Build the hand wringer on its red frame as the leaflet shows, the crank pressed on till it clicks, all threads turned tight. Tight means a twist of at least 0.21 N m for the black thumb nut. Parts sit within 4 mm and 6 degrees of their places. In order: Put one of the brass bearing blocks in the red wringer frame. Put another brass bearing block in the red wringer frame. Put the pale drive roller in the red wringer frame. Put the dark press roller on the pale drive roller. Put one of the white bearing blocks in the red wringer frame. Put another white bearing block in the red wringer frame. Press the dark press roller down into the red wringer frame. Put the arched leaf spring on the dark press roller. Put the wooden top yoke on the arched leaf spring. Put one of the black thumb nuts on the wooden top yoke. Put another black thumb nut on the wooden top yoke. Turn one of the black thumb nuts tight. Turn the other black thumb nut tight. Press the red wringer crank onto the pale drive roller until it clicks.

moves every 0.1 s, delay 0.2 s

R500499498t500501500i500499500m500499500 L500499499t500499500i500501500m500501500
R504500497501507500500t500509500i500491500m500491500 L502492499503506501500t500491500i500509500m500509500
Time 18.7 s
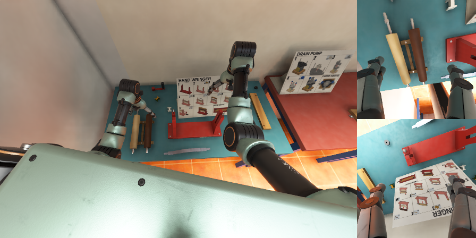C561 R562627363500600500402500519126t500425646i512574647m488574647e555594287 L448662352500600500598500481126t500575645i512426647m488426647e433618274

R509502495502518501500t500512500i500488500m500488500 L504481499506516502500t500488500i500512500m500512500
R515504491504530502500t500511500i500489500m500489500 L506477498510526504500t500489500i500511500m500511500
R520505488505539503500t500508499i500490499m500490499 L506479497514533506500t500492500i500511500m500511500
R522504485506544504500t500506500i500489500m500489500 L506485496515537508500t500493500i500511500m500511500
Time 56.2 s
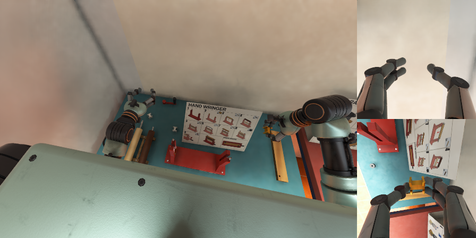C560 R604626309500599516519484597025t500480645i512522647m488522647e620602230 L464610351521519596403494523043t500531645i512471646m488470647e437616221

B475547500
B478539500
B482530500
B489520500
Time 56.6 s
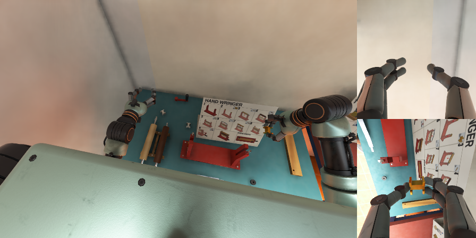C560 R605626310500599516519484597025t500480645i512522647m488522647e620602230 L465610352521519596403494523043t500531645i512471646m488470647e438617221

hold
hold
hold
R501503498500489498500 B500501500
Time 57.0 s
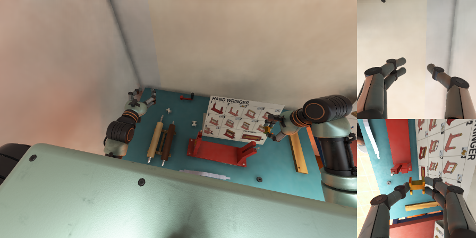C560 R606626310500599516519484597025t500480645i512522647m488522647e618602229 L465610352521519596403494523043t500531645i512471646m488470647e436617221

R494504493500477496500
R490505489500467494500
R490506488500461493500
R494509489500458493500
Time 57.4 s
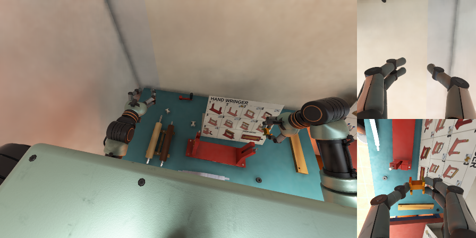C561 R603629308500599516496484599025t500480645i512522647m488522647e615602227 L464610351521520596403494523043t500531645i512471646m488470647e433616220

R496511489500456493500
R496510489500457493500
R494509489499457493500
R493507489499461493500
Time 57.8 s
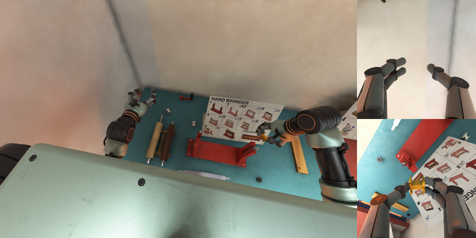C560 R601634303500599516431489572025t500480645i512522647m488522647e615602220 L464610351521520596403494523043t500531645i512471646m488470647e434617220

R493505490500466494500
R494504492500473496500
R496503494500482497500
R498501497500490498500
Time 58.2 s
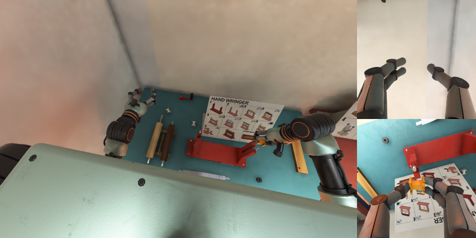C560 R599636299501599515405496532025t500480645i512522647m488522647e615602217 L465610351521520596403494523043t500531645i512471646m488470647e434617220

hold
hold
hold
hold
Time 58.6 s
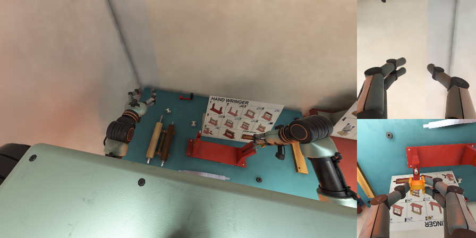C560 R599637299501599515402498520025t500480645i512522647m488522647e614603215 L464610351521520596403494523043t500531645i512471646m488470647e434617220

hold
hold
R499499498t500515494m500486495
hold
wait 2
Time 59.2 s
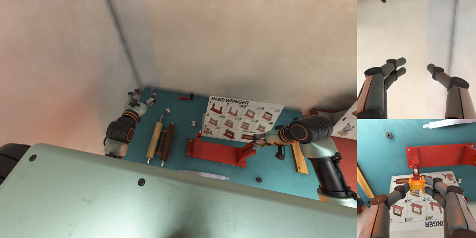C560 R598637298501599515402498520025t500480645i512522647m488522646e614602215 L464610351521520596403494523043t500531645i512471646m488470647e434617220

R499504498
R499510498501500500500
R499516498
R499519498501500500500
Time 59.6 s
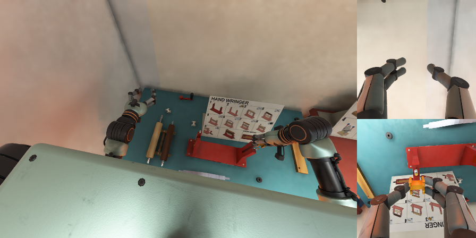C560 R598640298501599516402498520025t500480645i512522647m488522646e613603214 L464610351521520596403494523043t500531645i512471646m488470647e434617220

R499519498
R499516499501500500500
R499511499
R499507499
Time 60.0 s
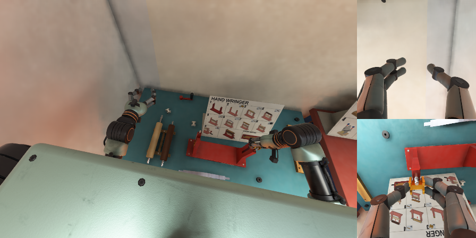C560 R599647298501599516402498520025t500480645i512522647m488522646e609606212 L464610351521520596403494523043t500531645i512471646m488470647e434617220

R499504499
R499503499
hold
hold
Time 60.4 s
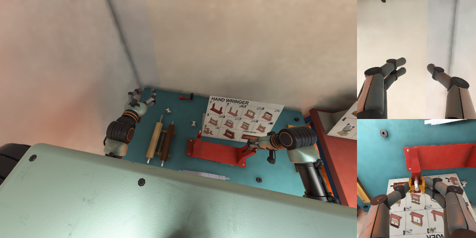C560 R598650298501599517402498520025t500480645i512522647m488522646e606607210 L464610351521520596403494523043t500531645i512471646m488470647e434617220

hold
hold
R499504497503500499500
R499509496507500498500
R499511495512500497500
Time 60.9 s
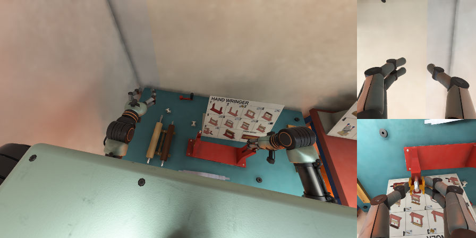C560 R598651298501599517402497520025t500480645i512522647m488522646e606608210 L464610351521520596403494523043t500531645i512471646m488470647e434617220

R499512494516500497500
R498513494518500497500
R498514494518500496500
R498514495518500496500
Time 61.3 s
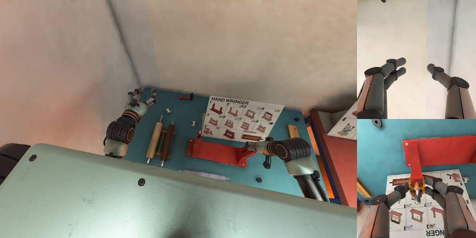C560 R599655298505594533402498519025t500480645i512522646m488522646e607603199 L464610351521520596403494523043t500531645i512471646m488470647e434616220

R498514495518500497500
R499516495515500497500
R499519496509500498500
R499524497
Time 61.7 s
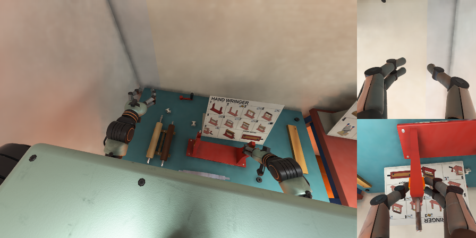C560 R598662297510580559402498519025t500480645i512522646m488522646e600599185 L464610351521520596403494523043t500531645i512471646m488470647e434617220

R499527498499500500500
R499526498498500501500
R499521498
R499515497
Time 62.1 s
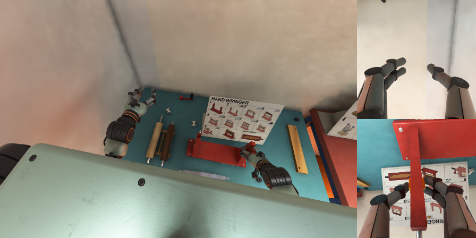C560 R598672297510578562402498518025t500479645i512521646m488522646e591605185 L464610351521520596403494523043t500531645i512471646m488470647e434617220

R499511497
R499507497
R500504497
R500502497499501500500
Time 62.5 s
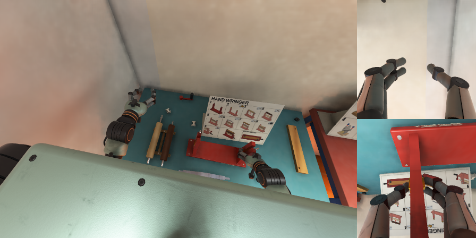C560 R598678297510578562402498518025t500479645i512521646m488522646e588606186 L464610351521520596403494523043t500531645i512471646m488470647e434617220

hold
hold
R499500497500500500500t500512496i500490497m500490497 L499507496494497492500t500504500i500495500m500496500
Rt500504499i500497499m500497499 L498516492488494484500t500509500i500490500m500491500
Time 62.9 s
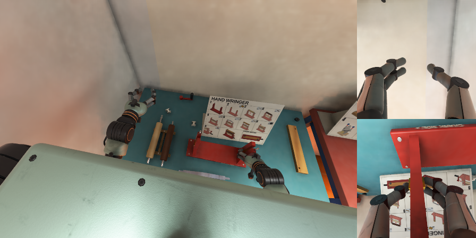C560 R598679297510578561402498519025t500479645i512521646m488522646e587607186 L465610351521520596403494523043t500531645i512471646m488470647e434617220

Rt500499500i500501500m500501500 L497526489482490477500i500491500m500491500
R499497496t500498500i500502500m500502500 L495534487478487473500
R498489492t500497500i500503500m500503500 L494538486477485471500
R498479488t500496500i500504500m500504500 L494539486478483472500
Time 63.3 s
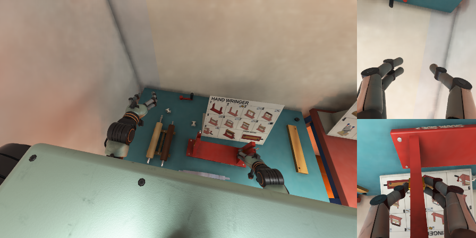C560 R598679297510578561402498519027t500478646i512522647m488523646e587607186 L464617349518531593402517513057t500538645i512463646m488464647e437616218

R497470483t500492500i500507500m500506500 L494541487478481473500
R496463479i500505500 L494541487478480473500
R495462478 L494537488479479475500
R495465479 L494533489481479478500
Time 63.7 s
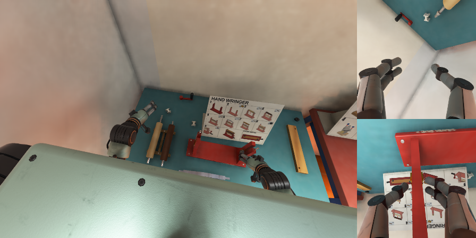C560 R598671292510578561402498519036t500473646i512527647m488527646e594600181 L462635343514554583419555478061t500540645i512461646m488461647e438616218

R495467483504500497500 L494533490481476478500
R495468489509499492500 L494535490480474477500
R494464500516499489500 L495534490480472477500
R493458512522500488500 L494532490480471478500
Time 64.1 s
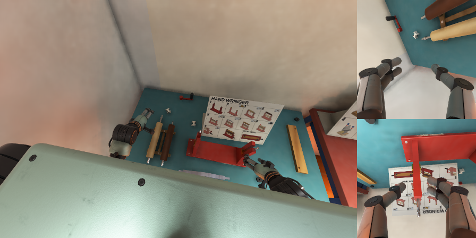C560 R596656283512577563402499519044t500469646i512530647m488530646e613579178 L459651338511572568455565439061t500540645i512461646m488461647e434617221

R494457522523501488500 L495530491480470479500
R495459530519502489500 L496528492480469481500
R495464538515502491500 L498526493480469483500
R493470542511502494500 L499524494480469484500
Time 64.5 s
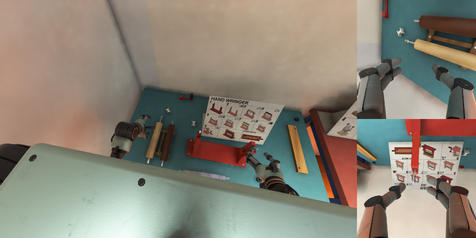C560 R593636290524551583403512520044t500469646i512530647m488530646e598584169 L457667333512588547515545412061t500540645i512461646m488461647e430619230

R488472547509500498500 L500522496479468484500
R483471549509496500500 L500519497478468485500
R481471548510493502500 L501517497477468487500
R483474543511493503500 L502515497477469488500
